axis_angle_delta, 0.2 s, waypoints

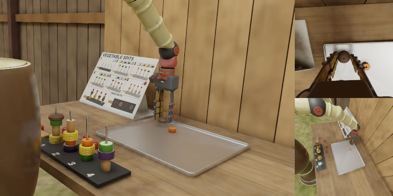R 793 29 39, 0 0 -100, -1 -100 0, 46. Base. Camera -137 -728 372, 72 66 -21, 69 -73 5

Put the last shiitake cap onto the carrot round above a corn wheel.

position: -1.0 -0.2 3.9; rotation: -0.03 1.00 -0.05 0.2; gripper: 3.6
base: 0.0 0.0 0.0
